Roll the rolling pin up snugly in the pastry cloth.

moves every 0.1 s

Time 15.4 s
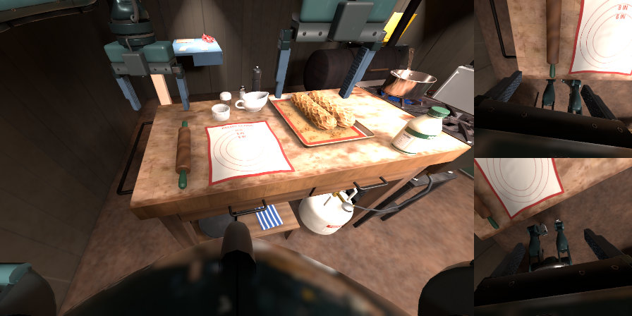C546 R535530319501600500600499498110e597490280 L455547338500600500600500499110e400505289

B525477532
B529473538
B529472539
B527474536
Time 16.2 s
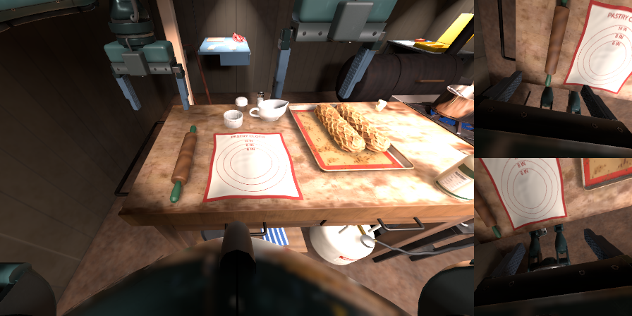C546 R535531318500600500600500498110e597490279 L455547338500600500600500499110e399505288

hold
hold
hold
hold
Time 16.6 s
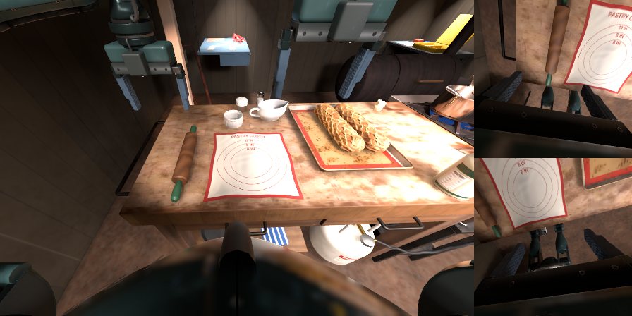C546 R535531318501600500600499498110e597490279 L455547338500600500600500499110e399505289

hold
L500513506500499500475
L501527514
L501539518500499500500
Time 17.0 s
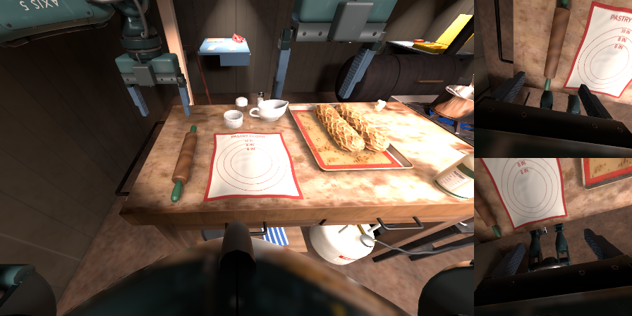C546 R535531318501600500600499498110e597490279 L455555342500600500600500500095e400507291

L501546518500498500500
L501550516e504519511
L501552514e505519511
L501549510
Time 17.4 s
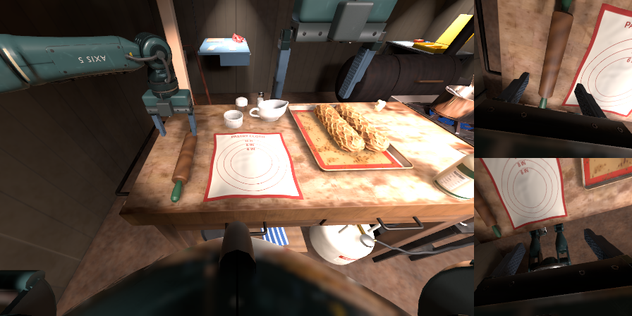C546 R535531318501600500600499498110e597490279 L455577349500600500600500502085e402516296

L500544506
L500534503
L500525501
L500513500
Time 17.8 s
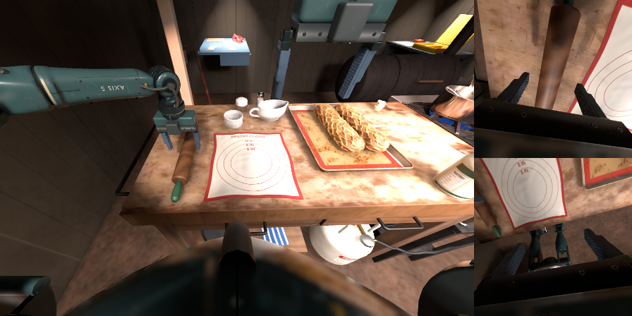C546 R535531318501600500600499498110e597490279 L456591350500600500600500502085e403524298

hold
hold
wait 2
L500509500
L499518499
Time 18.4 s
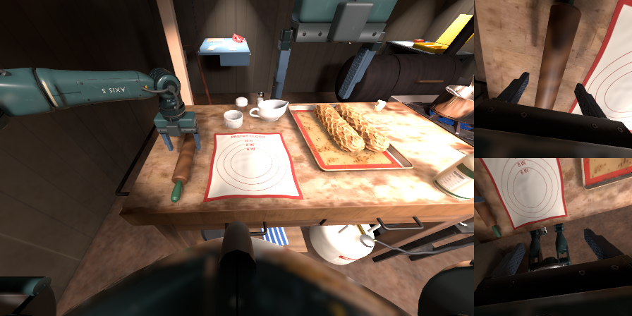C546 R535531319501600500600499498110e597490279 L456593350500600500600500502085e403525298

L499523499
L500522499
L500520499
L500515499500499500500e503502502
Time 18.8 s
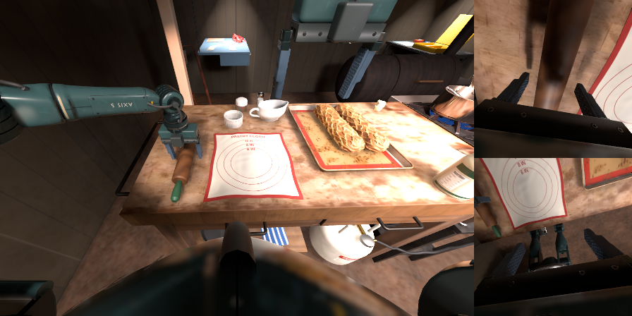C546 R535531318501600500600499498110e597490279 L455602349500600500600500502085e403529299

L500509499e503500502
L500502500e500500500
Le500500500
hold
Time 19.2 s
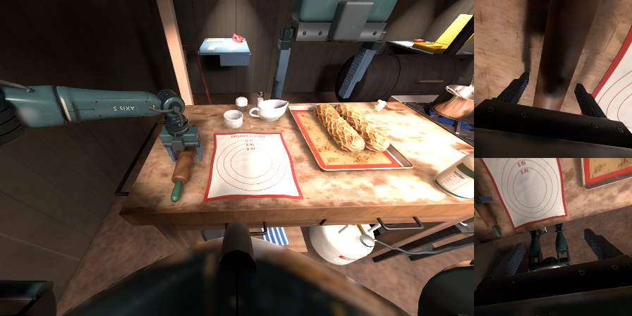C546 R535530318501600500600499498110e597490279 L455604349500600500600500503085e403529300

L500500500500500500460
L500500500500500500460
L500500500500500500460
L500500500500500500460
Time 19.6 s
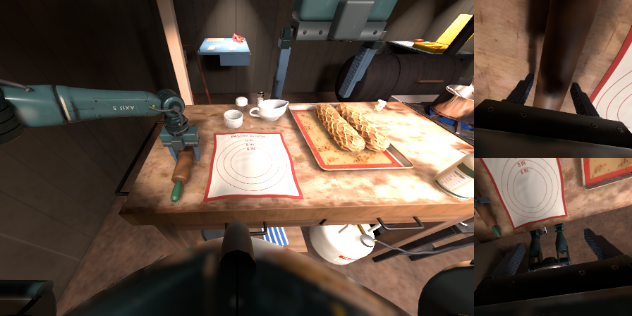C546 R535530318501600500600499498110e597490279 L455604349500600500600500503064e403529300

L500500500500500500460
L500500500500500500460
L500500500500500500490
L500500500500500500490
L500500500500500500490
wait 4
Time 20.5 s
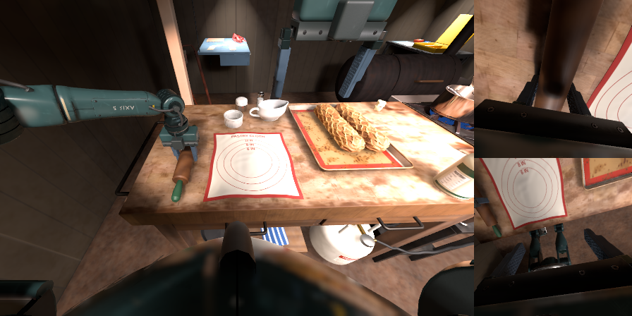C546 R535530318501600500600499498110e597490279 L455604349500600500600500503049e403529299

R503505499500505500460 L503489499500499500500
R505510498500510500460 L507479499500497500500
R508514497500514500460 L514477500500490500500
R511518497500518500460 L521481499500482500500
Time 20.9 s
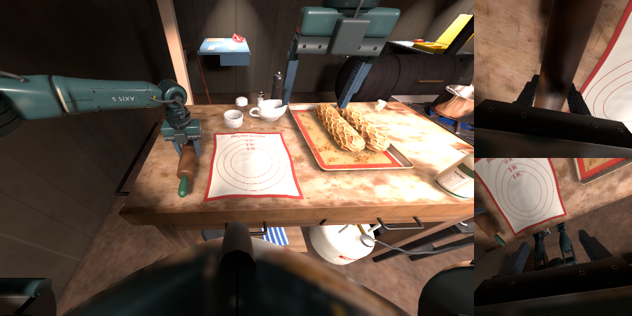C546 R537534318501600500599499485091e599491278 L458598349500600500599500510049e405526300

R513522497500522500460e513504493 L529487498500476500500
R513524496500524500460e513504492 L535493497501474500500
R513525496500524500460e513505492 L538498497501473500500
R514525496500524500462e513506492 L538499497500472500500
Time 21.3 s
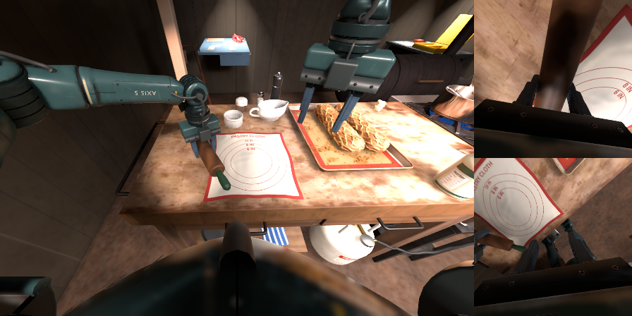C546 R543546316501600500585499448051e605493275 L475595348500600500585500553049e414523304

R514525496500525500500e513506492 L539499496500472500500
R514525496500525500500 L539499496500472500500
R513524496500525501500 L539499497500471500500
R513525496500524501500 L539499497500472500500
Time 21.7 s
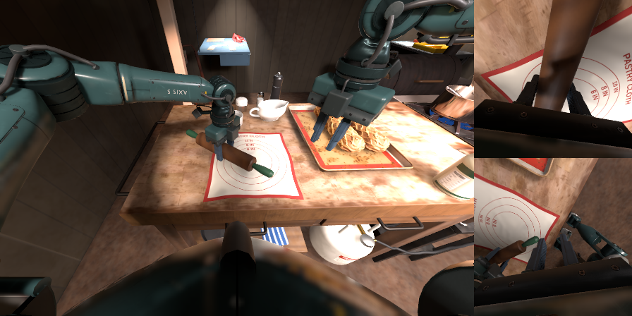C546 R549558314500600500559500419026e610497272 L493595346500600500554501584049e429523308

R514525495500524500500 L538499496501472500500
R514525495500525500500 L538499496501472499500
R513524496500524500500e512515497 L534501497501473499500
R513523497500523500500e511516498 L529505498500476500500
